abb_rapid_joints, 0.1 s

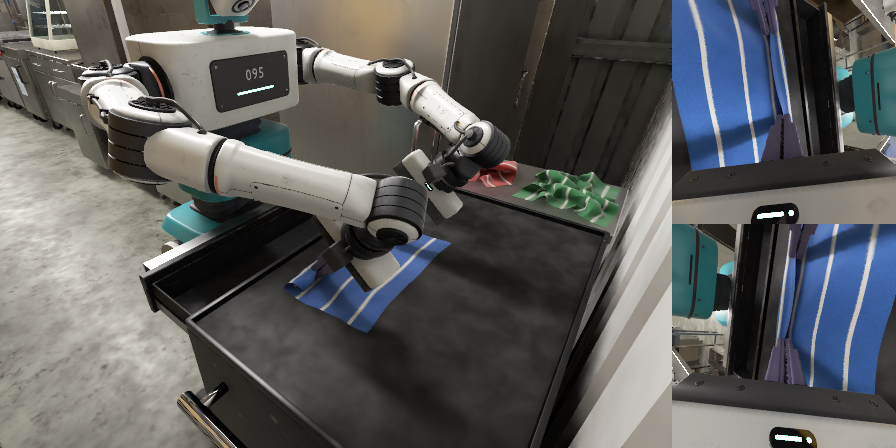R joints 92 22 -107 52 -48 107 -55, 453 -157 982, -62 21 -75, 77 -1 -64, 2. L joints 89 -2 -105 33 -44 107 -49, 452 8 983, -63 -20 -75, -76 1 65, 2. Torso joints 402. Base. Camera 780 -538 1382, -52 67 -53, 79 61 0
T_ROB_R: MoveAbsJ [92.2,21.6,-106.9,51.8,-47.7,106.6,-54.9], vmax, fine, tool0;
T_ROB_R: g_MoveTo 2.1;
T_ROB_L: MoveAbsJ [89.4,-1.8,-105.1,33.3,-44.4,106.9,-49.2], vmax, fine, tool0;
T_ROB_L: g_MoveTo 2.4;
Set_torso [401.7];
Set_base [0.0,0.0,0.0];

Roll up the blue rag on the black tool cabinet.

T_ROB_R: MoveAbsJ [92.1,21.5,-106.9,51.5,-47.6,106.9,-55.1], vmax, fine, tool0;
T_ROB_R: g_MoveTo 0.0;
T_ROB_L: MoveAbsJ [89.4,-2.0,-105.2,32.9,-44.5,106.9,-49.4], vmax, fine, tool0;
T_ROB_L: g_MoveTo 5.7;
